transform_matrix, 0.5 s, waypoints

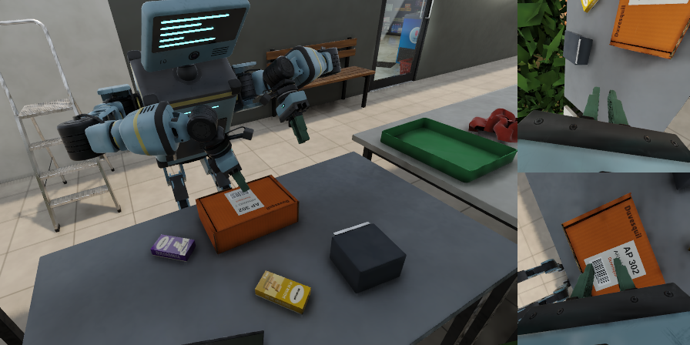R 568 3 120, 8 38 -92, 98 -17 1, 36. L 566 205 203, 64 0 -77, -77 1 -64, 16. Base. Camera 1186 -231 572, -76 35 -54, 45 89 -6
right matrix: 0.157 0.985 0.076 0.568 0.910 -0.174 0.376 0.003 0.384 0.010 -0.923 0.120; gripper: 0.036
left matrix: -0.009 -0.771 0.636 0.566 -1.000 0.014 0.003 0.205 -0.012 -0.636 -0.771 0.203; gripper: 0.016
base: 0.000 0.000 0.000

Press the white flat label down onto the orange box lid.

right matrix: 0.157 0.985 0.077 0.568 0.910 -0.175 0.377 -0.032 0.384 0.011 -0.923 0.164; gripper: 0.110
left matrix: -0.009 -0.771 0.637 0.566 -1.000 0.014 0.003 0.205 -0.011 -0.636 -0.771 0.203; gripper: 0.092
base: 0.001 0.000 0.000
